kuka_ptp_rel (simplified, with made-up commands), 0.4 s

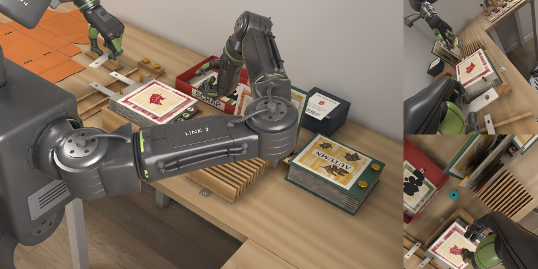R joints 103 46 -92 88 118 -82 129, 505 -127 972, -5 88 -47, 3 -47 -88, 20, tips 15 30 124, 24 64 126, 7 65 125, -10 40 66, -21 39 60. L joints 109 53 -102 98 126 -62 -44, 463 163 936, 1 0 -100, -13 99 0, 9, tips 18 -30 107, 18 -63 108, 7 -45 62, -10 -43 56, -22 -42 51. Torso joints 302. Base. Camera -381 -716 1632, 66 43 -62, 59 -80 7

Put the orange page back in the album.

R: PTP_REL {A1 5.81, A2 -3.33, A3 0.94, A4 -6.56, A5 -6.12, A6 -9.60, A7 -20.13}
L: PTP_REL {A1 -0.83, A2 -2.43, A3 0.96, A4 -3.61, A5 3.00, A6 -3.41, A7 -6.98}
L: GRIP(0.0)
